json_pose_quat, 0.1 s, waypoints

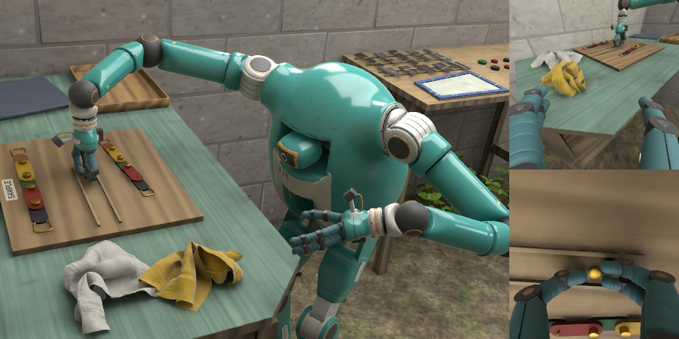R 533 -407 20, 0 0 -100, -27 -96 0, 17, tips 0 -18 130, 12 17 131, -12 16 131. L 400 204 105, 47 -82 -33, -88 -47 -8, 126, tips 0 75 145, 12 -74 147, -12 -74 147. Base. Camera 1355 812 850, -69 -55 -48, -66 75 9
{"right": {"position": [0.533, -0.407, 0.020], "rotation": [0.002, -0.991, 0.137, 0.000], "gripper": 0.017, "thumb": [0.000, -0.018, 0.130], "index": [0.012, 0.017, 0.131], "middle": [-0.012, 0.016, 0.131]}, "left": {"position": [0.400, 0.204, 0.105], "rotation": [0.269, 0.686, -0.440, 0.512], "gripper": 0.126, "thumb": [0.000, 0.075, 0.145], "index": [0.012, -0.074, 0.147], "middle": [-0.012, -0.074, 0.147]}, "base": [0.000, 0.000, 0.000]}

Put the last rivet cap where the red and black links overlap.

{"right": {"position": [0.532, -0.407, 0.017], "rotation": [0.001, -0.990, 0.142, 0.003], "gripper": 0.016, "index": [0.012, 0.016, 0.130]}, "left": {"position": [0.400, 0.204, 0.104]}, "base": [0.000, 0.000, 0.001]}
